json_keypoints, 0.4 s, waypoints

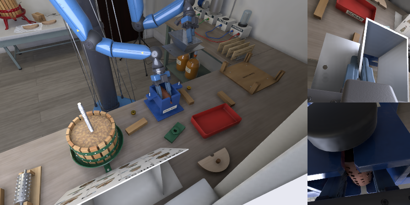R 542 68 98, 53 -12 -84, 21 98 0, 46. L 451 344 288, 59 -40 -70, -20 -91 35, 7. Base. Camera 964 -403 718, -50 46 -74, 66 75 2
{"right": {"points": [478.6, 81.8, 199.1, 535.2, 35.6, 98.4, 549.2, 100.0, 98.3]}, "left": {"points": [380.2, 391.8, 372.2, 448.2, 331.5, 292.7, 453.6, 356.7, 283.0]}, "base": [0.0, 0.0, 0.000]}

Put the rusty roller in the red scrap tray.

{"right": {"points": [478.4, 82.5, 234.8, 536.2, 41.3, 134.0, 548.0, 95.9, 134.0]}, "left": {"points": [380.5, 392.4, 372.6, 449.1, 334.9, 292.1, 453.1, 353.6, 284.8]}}
